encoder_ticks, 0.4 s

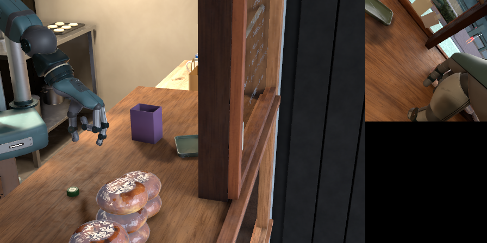R joints -27 0 121 20 -16, 484 221 97, 12 -12 -99, 77 63 1, 30, tips 15 15 124, 16 78 125, 6 44 75. Torso joints 840. Camera 1442 -37 544, -82 43 -39, 47 88 -2
1742,2048,3423,2280,1871,30,15,15,124,16,78,125,6,44,75,840

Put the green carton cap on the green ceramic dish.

1818,2113,3426,2195,1757,31,15,15,124,16,78,125,6,44,75,840
